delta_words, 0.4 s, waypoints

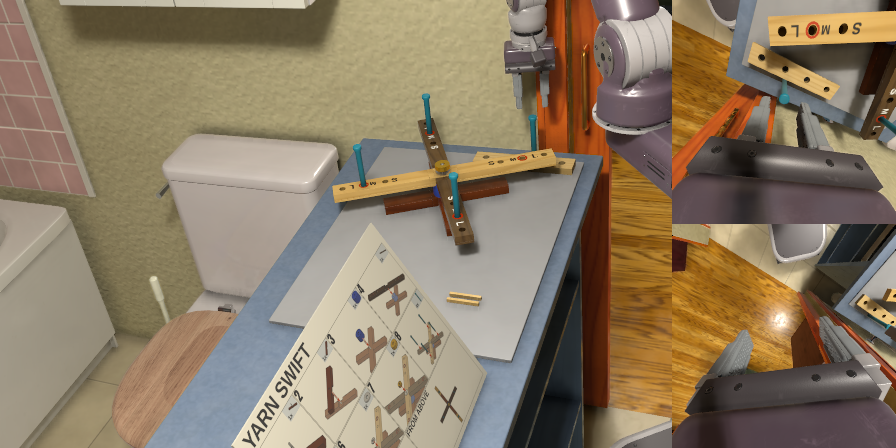R 590 767 1627, 0 100 0, -96 0 -30, 94. L 246 928 1679, 0 100 -1, -99 1 15, 39. Base. Camera 1078, -9 57 82, 99 16 0

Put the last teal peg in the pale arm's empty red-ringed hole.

R right 0 L left 1 down 44 tipaway 0 B500500500
